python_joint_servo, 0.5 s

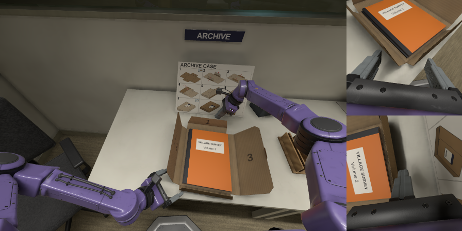R joints 82 37 77 51 98 80 -95, 634 -272 84, 1 38 -92, 98 -21 -7, 0. L joints 71 46 54 139 -31 55 61, 299 -6 82, 45 -67 -58, -86 -50 -10, 94. Torso joints 755. Base. Head -2 50. Camera 126 -3 717, 64 -3 -77, -4 -100 0
right.servo_j([1.428, 0.644, 1.336, 0.883, 1.706, 1.389, -1.652])
right.gripper.move(0.000)
left.servo_j([1.235, 0.800, 0.943, 2.419, -0.549, 0.955, 1.065])
left.gripper.move(0.094)
torso.move(0.755)
base.move(0.000, 0.000, 0.000)
head.move(-0.042, 0.879)

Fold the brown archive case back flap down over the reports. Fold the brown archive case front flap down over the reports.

right.servo_j([1.430, 0.751, 1.328, 1.061, 1.683, 1.319, -1.566])
left.servo_j([1.159, 0.673, 1.017, 2.382, -0.599, 1.239, 1.057])
